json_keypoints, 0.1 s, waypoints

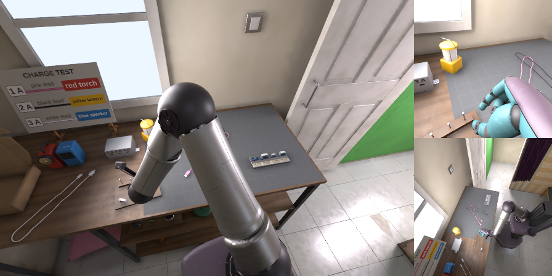R 497 260 127, 40 37 -84, 72 -69 4, 9, tips 15 30 125, 15 64 126, 7 43 74, -10 40 66, -21 39 59. Base. Camera 19 134 808, 65 -18 -74, -26 -97 0
{"arm": {"points": [448.2, 216.2, 227.5, 486.1, 270.3, 126.2, 507.0, 250.1, 127.4], "thumb": [14.7, 29.7, 124.7], "index": [15.0, 64.1, 125.7], "middle": [6.6, 43.4, 73.8], "ring": [-9.5, 40.3, 65.9], "little": [-21.4, 38.8, 59.4]}, "base": [0.0, 0.0, 0.000]}

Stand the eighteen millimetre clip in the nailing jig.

{"arm": {"points": [444.6, 291.4, 234.5, 455.7, 333.7, 121.8, 480.6, 318.6, 122.4], "thumb": [14.7, 28.8, 124.7], "index": [14.6, 64.6, 125.6], "middle": [6.5, 43.5, 73.7], "ring": [-9.5, 39.4, 64.9], "little": [-20.8, 38.2, 58.1]}, "base": [0.0, -0.3, 0.000]}
